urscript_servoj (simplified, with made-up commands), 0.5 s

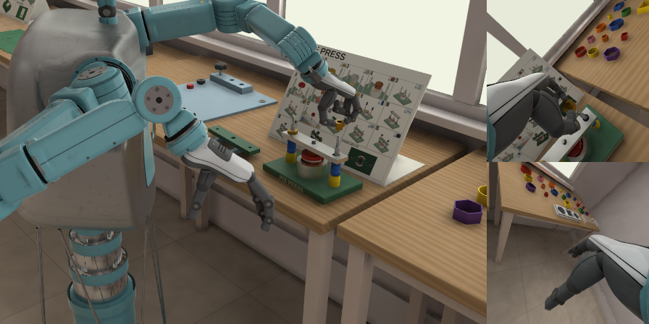R joints 114 128 -78 140 -95 81 -151, 271 -479 222, 0 0 -100, 96 -29 0, 96, tips 15 -12 123, 21 106 124, 4 106 125. L joints 109 2 -100 76 66 -78 95, 590 -42 176, 2 -10 -100, -97 -24 0, 12, tips 17 -28 106, 17 -65 108, 6 -45 62. Torso joints 284. Base. Camera 165 -1267 710, 14 89 -44, 99 -15 1
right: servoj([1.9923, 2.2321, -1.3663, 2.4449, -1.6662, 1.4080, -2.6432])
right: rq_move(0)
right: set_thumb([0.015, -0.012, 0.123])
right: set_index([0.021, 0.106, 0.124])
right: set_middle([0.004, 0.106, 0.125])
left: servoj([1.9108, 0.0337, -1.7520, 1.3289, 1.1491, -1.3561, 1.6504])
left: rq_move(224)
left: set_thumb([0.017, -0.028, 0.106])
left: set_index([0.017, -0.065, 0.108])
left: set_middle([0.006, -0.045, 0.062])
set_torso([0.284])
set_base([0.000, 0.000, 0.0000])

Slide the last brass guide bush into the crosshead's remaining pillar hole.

left: servoj([1.8982, 0.0339, -1.7588, 1.3323, 1.1319, -1.3458, 1.6628])
left: rq_move(255)
left: set_thumb([0.017, -0.033, 0.104])
left: set_index([0.019, -0.057, 0.104])
left: set_middle([0.006, -0.044, 0.063])
